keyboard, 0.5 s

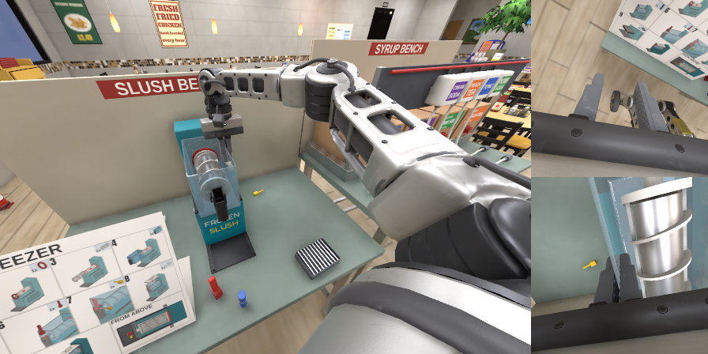R -120 284 483, 4 100 -9, -91 0 -41, 4. L -472 208 -130, -14 94 32, 77 -10 63, 38. Base. Head -39 37. Camera 575, 0 60 80, 100 0 0

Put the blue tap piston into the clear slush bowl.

R> d2 f7 z22
